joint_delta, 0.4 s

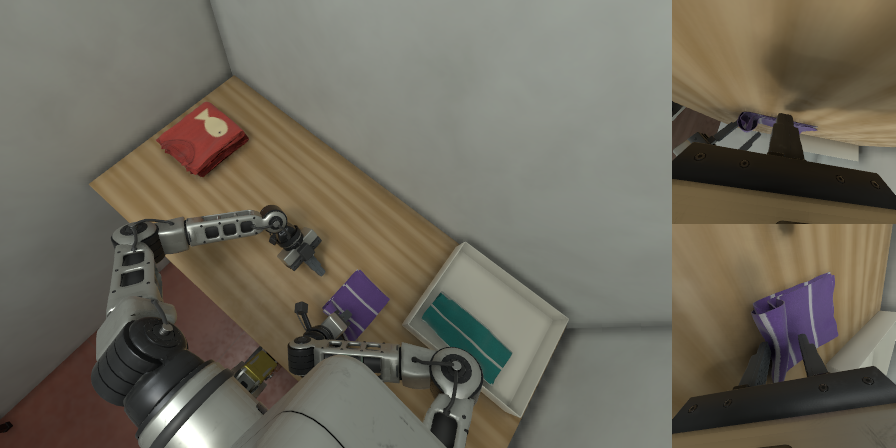R joints 73 -5 -120 113 -141 99 45, 303 24 808, 57 -12 -81, 81 -8 58, 40. L joints 21 55 -46 101 -77 57 105, 368 155 805, -1 -76 -65, 100 0 0, 0. Torso joints 417. Base. Camera 224 61 1653, 31 16 -94, 63 -77 8

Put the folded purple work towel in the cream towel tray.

R498502511490521494485494 L500500500500500500500501
